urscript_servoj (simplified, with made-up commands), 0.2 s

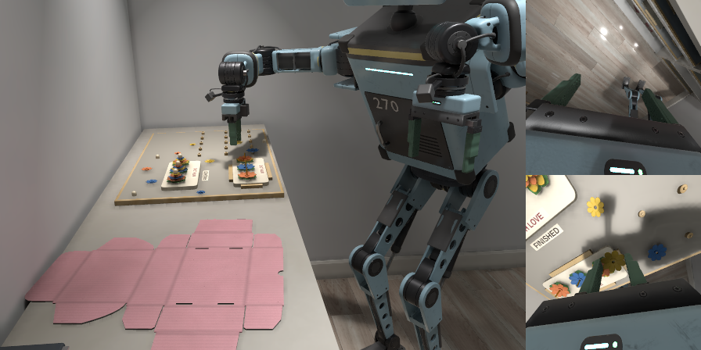R joints 110 68 -83 113 -93 91 -89, 456 -356 91, -1 0 -100, -73 -69 0, 40. L joints 0 121 29 109 115 -79 32, 450 394 214, 0 0 -100, 0 -100 0, 110. Torso joints 387. Base. Camera 1199 937 491, -51 -79 -33, -83 55 -2
right: servoj([1.9132, 1.1904, -1.4461, 1.9691, -1.6218, 1.5814, -1.5551])
right: rq_move(162)
left: servoj([0.0078, 2.1113, 0.5028, 1.9025, 2.0068, -1.3795, 0.5509])
left: rq_move(0)
set_torso([0.387])
set_base([0.000, 0.000, 0.0000])

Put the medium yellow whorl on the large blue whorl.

right: servoj([1.9125, 1.0425, -1.4367, 1.9198, -1.6346, 1.6026, -1.4676])
right: rq_move(171)
left: servoj([0.0076, 2.1106, 0.5029, 1.9017, 2.0071, -1.3795, 0.5498])
set_base([0.000, 0.000, -0.0001])
